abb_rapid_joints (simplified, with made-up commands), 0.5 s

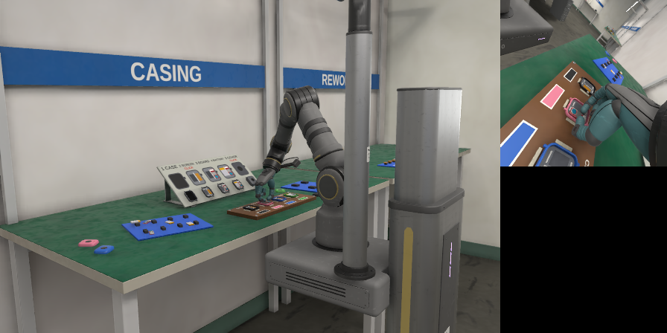R joints 11 30 -27 97 43 85 -135, 405 -119 19, -7 2 -100, 11 99 1, 3, tips 14 27 90, 15 48 92, 6 36 58. Torso joints 418. Base. Camera -472 998 364, 64 -76 -15, -77 -64 -2
MoveAbsJ [10.5,30.5,-27.4,97.1,43.1,84.8,-135.1], v10, fine, tool0;
g_MoveTo 2.7;
Set_thumb [14.0,26.8,90.1];
Set_index [15.3,47.8,91.8];
Set_middle [5.6,36.4,57.5];
Set_torso [417.7];
Set_base [0.0,0.0,0.0];

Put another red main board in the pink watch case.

g_MoveTo 9.9;
Set_thumb [14.0,21.3,90.2];
Set_index [14.3,55.3,91.8];
Set_middle [5.6,36.4,59.5];
Set_base [0.2,0.0,0.0];
